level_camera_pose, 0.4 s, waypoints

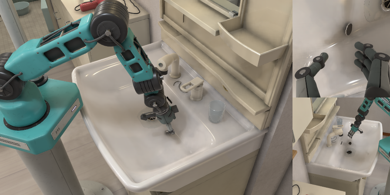R 47 847 760, 27 94 21, -13 -18 98, 50, tips 0 -33 122, 19 31 123, 0 32 123, -19 32 123. Camera 1590, -4 67 74, 100 6 0
R512712440527594521487482598050t500500500i500500500m500500500r500500500

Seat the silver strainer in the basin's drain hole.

R510722445500598521493479598034t500509500i500493500m500491500r500491500
